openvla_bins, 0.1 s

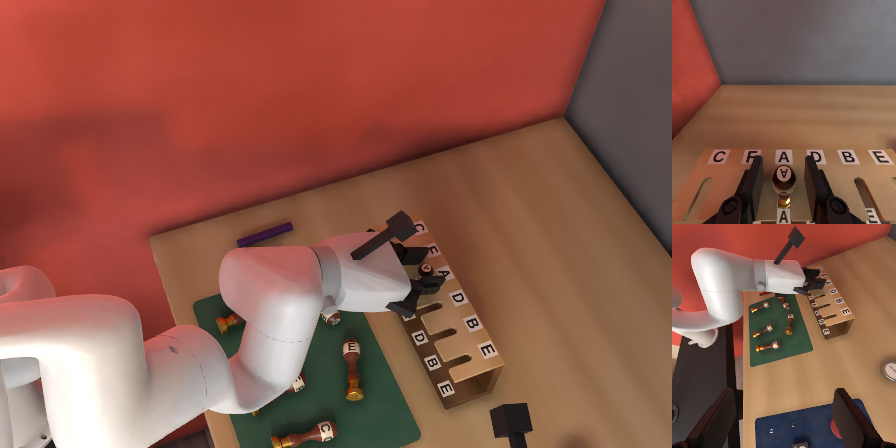R 118 252 789, -34 -11 93, 94 2 34, 89. L 111 62 1090, 83 -1 55, 37 75 -54, 42. Camera 1032, 3 -59 -81

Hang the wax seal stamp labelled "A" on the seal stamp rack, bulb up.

128 128 128 128 128 128 255 119 129 122 128 128 128 119
